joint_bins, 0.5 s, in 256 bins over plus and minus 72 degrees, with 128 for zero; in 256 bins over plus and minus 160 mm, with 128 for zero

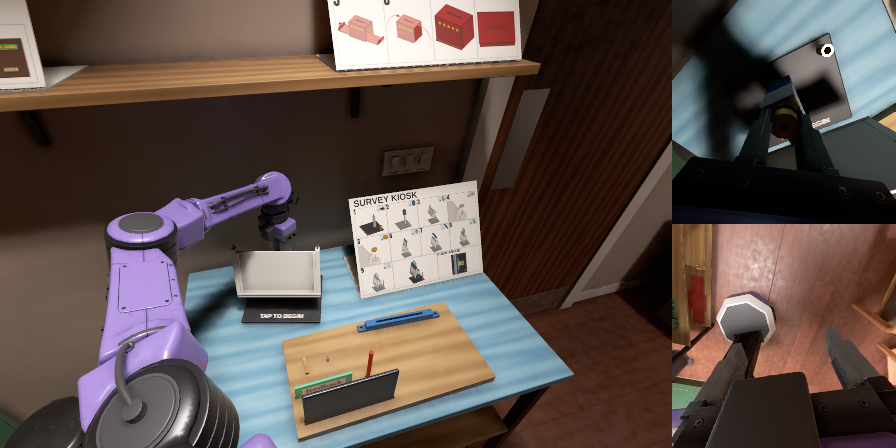R joints 82 94 127 123 -9 -152 96, 344 -396 392, 0 0 -100, 0 -100 0, 94. L joints 99 85 66 67 -56 -92 -158, 423 663 154, 0 0 -100, 23 -97 0, 30. Torso joints 823. Base. Head 49 37. Camera 107 64 753, 52 60 -60, 75 -66 0

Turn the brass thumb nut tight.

128 129 128 128 127 129 126 255 129 129 128 129 127 128 119 114 128 128 128 128 128 128
